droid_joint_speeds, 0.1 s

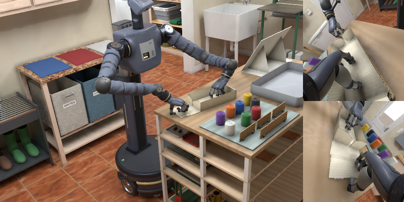R joints 70 53 -99 117 41 -34 35, 465 -109 1, 9 9 -99, 65 75 12, 29, tips 14 15 108, 16 75 107, 6 43 74, -10 40 66, -22 39 60. L joints 46 32 -39 76 85 -92 -77, 531 176 16, 1 -1 -100, 25 97 0, 65, tips 15 -1 124, 23 -78 124, 6 -83 124, -10 -40 65, -21 -39 59. Torso joints 674. Base. Camera 1625 -1372 973, -66 60 -45, 70 71 -9

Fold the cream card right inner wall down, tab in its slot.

[-0.04, 0.06, 0.07, 0.08, -0.13, 0.04, 0.06, 0.85, 0.000, 0.000, 0.000, 0.000, 0.000, 0.000, 0.000, 0.000, 0.000, 0.000, 0.000, 0.000, 0.000, 0.000, 0.000, 0.00, 0.00, 0.00, 0.01, 0.00, 0.00, 0.01, 0.35, 0.000, 0.000, 0.000, 0.000, 0.000, 0.000, 0.000, 0.000, 0.000, 0.000, 0.000, 0.000, 0.000, 0.000, 0.000, 0.000, 0.000, 0.000, 0.00]
